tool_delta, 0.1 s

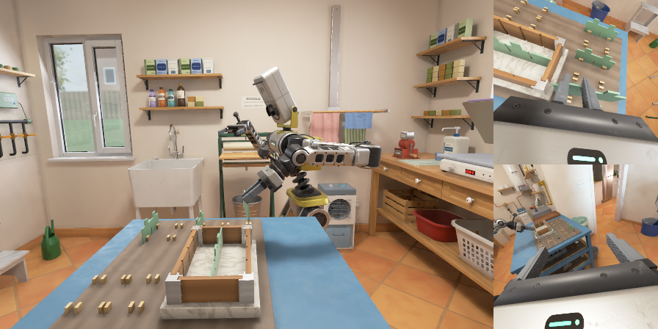R -103 79 1533, -46 17 -87, -88 0 47, 110. L -6 248 829, -78 62 -9, -12 0 99, 23. Base. Camera 403, 0 17 99, 100 2 0

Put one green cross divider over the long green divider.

R500500500 L525476493515501488477 B500500500
